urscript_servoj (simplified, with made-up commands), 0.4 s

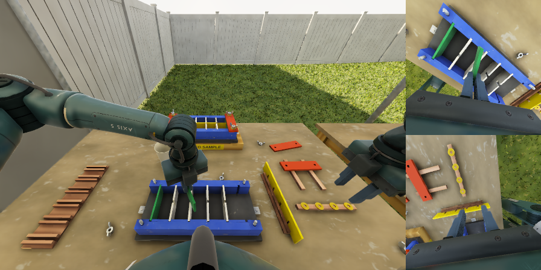R joints 138 93 -124 131 -83 101 -50, 298 -366 217, 1 0 -100, -100 0 -1, 36. L joints 103 24 -105 118 -83 77 117, 344 47 154, 0 1 -100, 42 -91 -1, 5. Torso joints 456. Base. Head 0 38. Camera 116 0 534, 79 0 -62, 0 -100 0
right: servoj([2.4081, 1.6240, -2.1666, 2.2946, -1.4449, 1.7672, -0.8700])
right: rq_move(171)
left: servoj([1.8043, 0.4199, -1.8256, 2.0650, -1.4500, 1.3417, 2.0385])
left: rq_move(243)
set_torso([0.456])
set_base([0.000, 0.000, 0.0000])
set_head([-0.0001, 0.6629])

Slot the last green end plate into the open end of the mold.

right: servoj([2.4082, 1.6243, -2.1663, 2.2947, -1.4440, 1.7671, -0.8700])
left: servoj([1.7524, 0.1020, -1.7635, 1.8213, -1.4309, 1.3620, 1.8790])
left: rq_move(255)
